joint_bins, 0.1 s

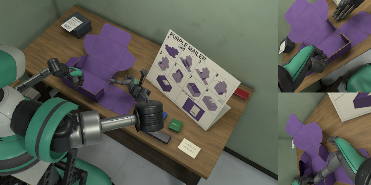R joints 81 52 -127 84 32 20 162, 511 -148 887, 5 98 -17, 74 -15 -66, 96, tips 15 -28 113, 21 121 114, 4 123 114, -12 122 112, -29 120 89. L joints 13 12 -38 109 5 -87 29, 397 27 862, -20 3 -98, -96 19 20, 0, tips 17 -44 121, 23 -57 124, 5 -57 124, -12 -56 121, -28 -56 109. Torso joints 346. Base. Camera -241 -602 2103, 50 22 -84, 41 -91 0

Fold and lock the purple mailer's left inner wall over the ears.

131 121 124 123 128 130 137 255 128 130 128 128 128 128 128 130 126 128 128 128 128 128 128 128 128 128 128 128 128 128 1 128 128 128 128 128 128 128 128 128 128 128 128 128 128 128 128 128 128 128
